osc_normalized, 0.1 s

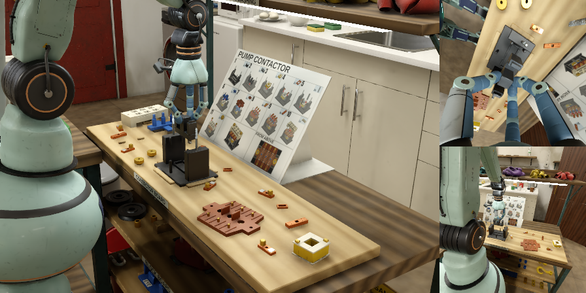R 337 22 173, 0 0 -100, 100 1 0, 11, tips 0 -30 145, 5 2 146, -5 2 145. Base. Camera -238 -1069 589, 48 79 -37, 86 -52 0

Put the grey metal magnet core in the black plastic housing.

[-0.002, 0.001, -0.005, 0.000, 0.000, 0.000, 0.65, 0.000, 0.000, 0.000, 0.000, 0.000, 0.000, 0.000, 0.000, 0.000, 0.000, 0.000, 0.000]
